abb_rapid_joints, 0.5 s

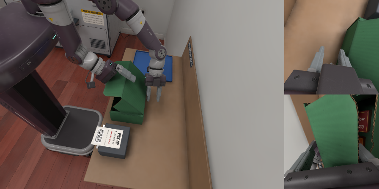R joints -38 21 64 89 40 -50 -95, 466 -11 172, 81 1 -58, -58 -2 -81, 94. L joints -8 77 14 46 -131 -44 72, 604 0 81, 10 -54 -84, -98 -19 1, 39. Torso joints 817. Base. Camera 546 -401 656, 0 58 -81, 98 14 10
T_ROB_R: MoveAbsJ [-38.2,21.2,63.5,89.0,40.2,-49.7,-95.5], vmax, fine, tool0;
T_ROB_R: g_MoveTo 93.6;
T_ROB_L: MoveAbsJ [-7.7,76.5,13.6,46.2,-131.3,-43.6,72.3], vmax, fine, tool0;
T_ROB_L: g_MoveTo 39.4;
Set_torso [816.6];
Set_base [0.0,0.0,0.0];

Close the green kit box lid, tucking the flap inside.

T_ROB_R: MoveAbsJ [-37.3,29.1,65.3,81.5,37.7,-56.3,-93.3], vmax, fine, tool0;
T_ROB_L: MoveAbsJ [-7.7,76.4,13.7,46.3,-131.3,-43.6,72.3], vmax, fine, tool0;
T_ROB_L: g_MoveTo 39.8;
